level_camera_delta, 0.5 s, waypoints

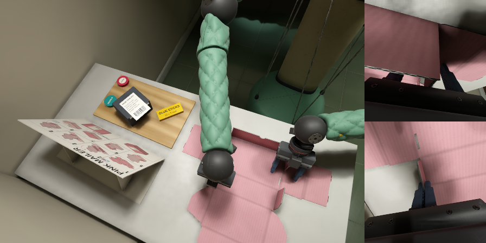R 41 818 183, 1 100 5, 92 1 -40, 3. L 292 853 205, -18 89 -42, 92 0 -40, 70. Base. Camera 1671, -8 89 45, 100 9 0

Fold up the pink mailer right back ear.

R520476543500500499502 L500513499498500501501 B500500500
